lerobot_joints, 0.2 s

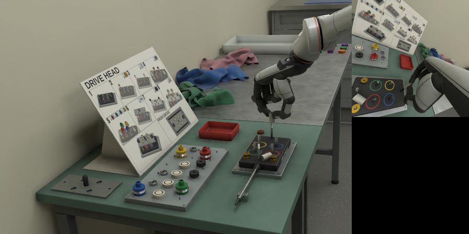R joints 58 -8 122 6 33 -30, 371 -413 98, 2 -3 -100, 68 -74 4, 1, tips 25 50 154, 26 81 156, 9 64 89, -15 60 80, -31 59 72. Torso joints 357. Base. Camera 444 875 599, 15 -93 -35, -99 -12 -9
{"j1.pos": 58.3, "j2.pos": -8.5, "j3.pos": 122.2, "j4.pos": 6.0, "j5.pos": 32.7, "j6.pos": -29.7, "grip.pos": 1, "thumb_x.pos": 24.6, "thumb_y.pos": 49.9, "thumb_z.pos": 153.7, "index_x.pos": 25.8, "index_y.pos": 80.5, "index_z.pos": 156.5, "middle_x.pos": 9.2, "middle_y.pos": 64.5, "middle_z.pos": 88.8, "ring_x.pos": -14.5, "ring_y.pos": 60.4, "ring_z.pos": 79.8, "little_x.pos": -31.5, "little_y.pos": 59.4, "little_z.pos": 72.0, "t1.pos": 357.1, "forward.pos": 0.0, "left.pos": 0.0, "turn_left.pos": 0.0}

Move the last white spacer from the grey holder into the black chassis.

{"j1.pos": 58.5, "j2.pos": -7.7, "j3.pos": 121.8, "j4.pos": 7.0, "j5.pos": 32.8, "j6.pos": -30.5, "grip.pos": 0, "thumb_x.pos": 25.2, "thumb_y.pos": 57.3, "thumb_z.pos": 150.2, "index_x.pos": 26.9, "index_y.pos": 72.8, "index_z.pos": 152.8, "middle_x.pos": 9.2, "middle_y.pos": 64.5, "middle_z.pos": 88.8, "ring_x.pos": -14.8, "ring_y.pos": 60.7, "ring_z.pos": 79.9, "little_x.pos": -31.0, "little_y.pos": 59.4, "little_z.pos": 71.8, "t1.pos": 357.1, "forward.pos": -0.1, "left.pos": -0.1, "turn_left.pos": 0.0}
